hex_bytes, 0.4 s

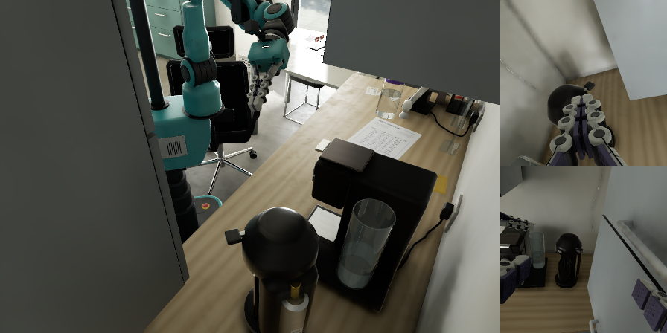R -366 231 719, 68 29 -67, -72 8 -69, 116. L 9 346 624, -23 38 -90, -91 24 34, 0. Camera 802, -1 64 77, 100 1 0

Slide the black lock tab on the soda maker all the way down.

8008008018008008000008097FCAEA7A3688AFEFDC
